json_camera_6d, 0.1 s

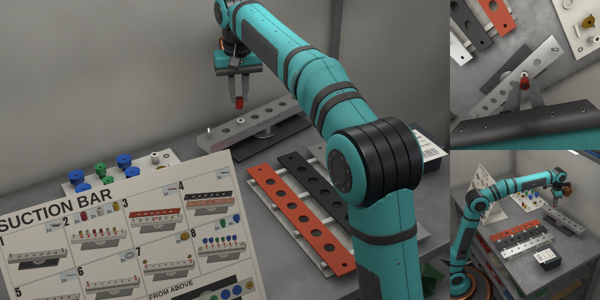R 35 -132 1366, 4 81 59, -99 11 -8, 18. Base. Camera 849, -4 -81 -59
{"arm": {"position": [0.035, -0.132, 1.366], "rotation": [0.132, 0.577, -0.806, -0.990, 0.111, -0.083], "gripper": 0.018}, "base": [0.000, 0.000, 0.000]}

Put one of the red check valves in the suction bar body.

{"arm": {"position": [0.075, -0.138, 1.403], "rotation": [0.133, 0.578, -0.805, -0.990, 0.116, -0.080], "gripper": 0.000}, "base": [0.000, 0.000, 0.000]}
